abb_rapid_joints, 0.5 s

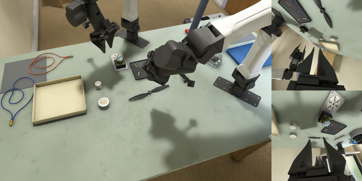R joints 2 -4 106 78 59 -89, 311 -242 132, -1 52 -85, -100 -2 1, 40. L joints 32 6 101 38 51 -25, 344 15 156, 5 -77 -63, 94 25 -22, 16. Camera 722 238 673, -46 -36 -81, -61 79 0
T_ROB_R: MoveAbsJ [1.5,-4.1,106.5,77.7,58.5,-89.5], vmax, fine, tool0;
T_ROB_R: g_MoveTo 39.5;
T_ROB_L: MoveAbsJ [31.7,5.5,100.6,38.4,51.1,-24.7], vmax, fine, tool0;
T_ROB_L: g_MoveTo 15.8;

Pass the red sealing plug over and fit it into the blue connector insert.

Stop;
